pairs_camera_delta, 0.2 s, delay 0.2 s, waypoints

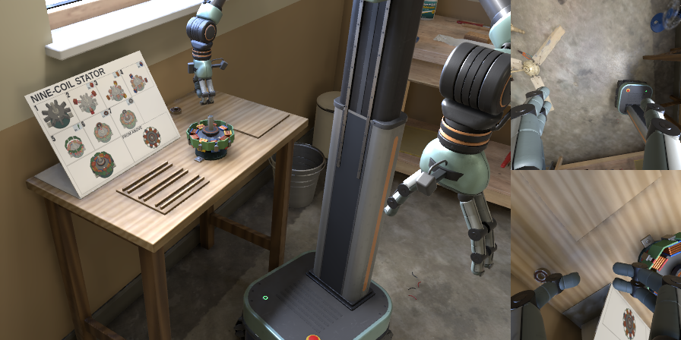R -174 -229 1685, -4 85 53, 40 50 -77, 41, tips 0 -29 130, 12 30 132, -12 30 132. L 254 89 722, -3 84 55, -65 -44 63, 126, tips 0 75 145, 12 -74 147, -12 -74 147. Base. Camera 835, 4 -84 -54

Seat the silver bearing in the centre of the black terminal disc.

R: position x=-78 y=-9 z=+85 rotation rx=+0.4 ry=+3.6 rz=+2.4 grip=+4 thumb thumb_x=+0 thumb_y=-3 thumb_z=+0 index index_x=+0 index_y=+1 index_z=-2 middle middle_x=+0 middle_y=+1 middle_z=-2 | L: position x=+1 y=+0 z=+0 rotation rx=+0.0 ry=+0.0 rz=+0.0 | base forward=+0 left=+0 turn_left=+0.0
